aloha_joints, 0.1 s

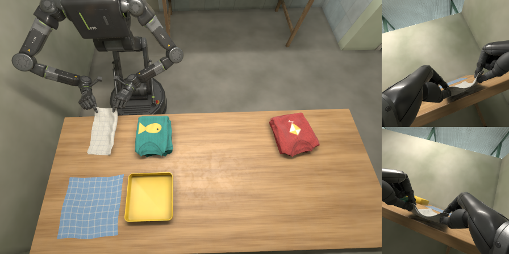R joints 66 37 -118 107 -58 -74 139, 491 -60 41, 76 43 -49, 55 -1 84, 0, tips 15 39 126, 17 52 126, 6 45 63, -10 43 56, -22 42 51. L joints 27 36 -67 106 -72 -43 122, 491 45 39, 75 -44 -49, -55 0 -84, 0, tips 15 -39 126, 17 -52 126, 7 -45 63, -10 -43 56, -22 -42 51. Torso joints 272. Base. Camera 1102 468 1074, -42 1 -91, 5 100 -1
[0.467, 0.636, -1.169, 1.848, -1.253, -0.750, 2.131, 0.00, 0.015, -0.039, 0.126, 0.017, -0.052, 0.126, 0.007, -0.045, 0.063, -0.010, -0.043, 0.056, -0.022, -0.042, 0.051, 1.147, 0.647, -2.055, 1.864, -1.010, -1.298, 2.433, 0.00, 0.015, 0.039, 0.126, 0.017, 0.052, 0.126, 0.006, 0.045, 0.063, -0.010, 0.043, 0.056, -0.022, 0.042, 0.051, 0.272, 0.000, 0.000, 0.000]

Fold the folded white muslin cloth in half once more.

[0.500, 0.674, -1.165, 1.970, -0.967, -0.767, 1.931, 0.00, 0.018, -0.063, 0.116, 0.021, -0.030, 0.116, 0.007, -0.045, 0.063, -0.010, -0.043, 0.056, -0.021, -0.042, 0.051, 1.204, 0.693, -2.041, 1.985, -0.859, -1.247, 2.368, 0.00, 0.017, 0.065, 0.116, 0.021, 0.029, 0.115, 0.006, 0.045, 0.063, -0.010, 0.043, 0.056, -0.021, 0.042, 0.051, 0.271, 0.000, 0.000, 0.000]
